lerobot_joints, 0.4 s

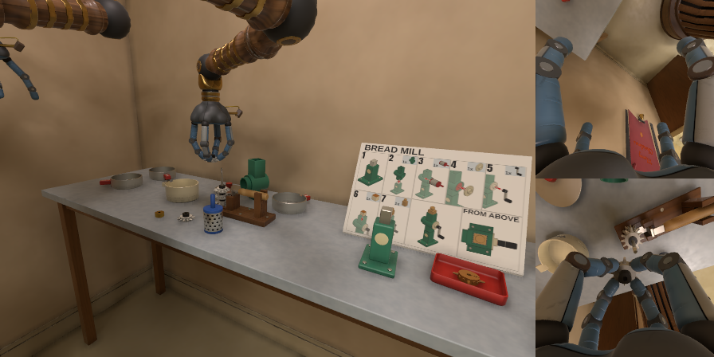R joints 9 91 -97 82 92 -83 -135, 694 110 204, -1 0 -100, -88 -47 0, 34, tips 0 -27 177, 28 0 177, 0 27 177, -27 0 177. L joints 8 98 77 122 -104 -97 -41, 279 677 389, 0 0 -100, 0 -100 0, 195, tips 0 110 179, 110 0 179, 0 -110 179, -110 0 179. Torso joints 404. Camera 77 -555 365, 79 55 -26, 58 -82 3
{"right_j1.pos": 9.2, "right_j2.pos": 90.5, "right_j3.pos": -97.2, "right_j4.pos": 82.1, "right_j5.pos": 91.7, "right_j6.pos": -82.6, "right_j7.pos": -135.0, "right_grip.pos": 18, "right_thumb_x.pos": 0.0, "right_thumb_y.pos": -26.7, "right_thumb_z.pos": 177.4, "right_index_x.pos": 27.5, "right_index_y.pos": -0.3, "right_index_z.pos": 177.3, "right_middle_x.pos": 0.2, "right_middle_y.pos": 27.2, "right_middle_z.pos": 177.3, "right_ring_x.pos": -27.4, "right_ring_y.pos": -0.1, "right_ring_z.pos": 177.3, "left_j1.pos": 7.8, "left_j2.pos": 98.4, "left_j3.pos": 76.8, "left_j4.pos": 121.6, "left_j5.pos": -104.0, "left_j6.pos": -96.7, "left_j7.pos": -41.2, "left_grip.pos": 100, "left_thumb_x.pos": 0.0, "left_thumb_y.pos": 109.7, "left_thumb_z.pos": 178.9, "left_index_x.pos": 109.7, "left_index_y.pos": 0.0, "left_index_z.pos": 178.9, "left_middle_x.pos": 0.0, "left_middle_y.pos": -109.8, "left_middle_z.pos": 178.8, "left_ring_x.pos": -109.8, "left_ring_y.pos": 0.0, "left_ring_z.pos": 178.8, "t1.pos": 403.5}

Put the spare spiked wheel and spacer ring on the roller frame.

{"right_j1.pos": 10.9, "right_j2.pos": 89.5, "right_j3.pos": -97.9, "right_j4.pos": 80.9, "right_j5.pos": 90.3, "right_j6.pos": -82.2, "right_j7.pos": -143.0, "right_grip.pos": 10, "right_thumb_x.pos": 0.0, "right_thumb_y.pos": -21.1, "right_thumb_z.pos": 175.1, "right_index_x.pos": 16.6, "right_index_y.pos": 0.5, "right_index_z.pos": 172.1, "right_middle_x.pos": 0.2, "right_middle_y.pos": 16.2, "right_middle_z.pos": 172.3, "right_ring_x.pos": -16.4, "right_ring_y.pos": 0.7, "right_ring_z.pos": 172.3, "left_j1.pos": 7.9, "left_j2.pos": 98.4, "left_j3.pos": 76.8, "left_j4.pos": 121.5, "left_j5.pos": -104.0, "left_j6.pos": -96.7, "left_j7.pos": -41.2, "left_grip.pos": 100, "left_thumb_x.pos": 0.0, "left_thumb_y.pos": 109.7, "left_thumb_z.pos": 178.9, "left_index_x.pos": 109.7, "left_index_y.pos": 0.0, "left_index_z.pos": 178.9, "left_middle_x.pos": 0.0, "left_middle_y.pos": -109.8, "left_middle_z.pos": 178.8, "left_ring_x.pos": -109.8, "left_ring_y.pos": 0.0, "left_ring_z.pos": 178.8, "t1.pos": 403.0}
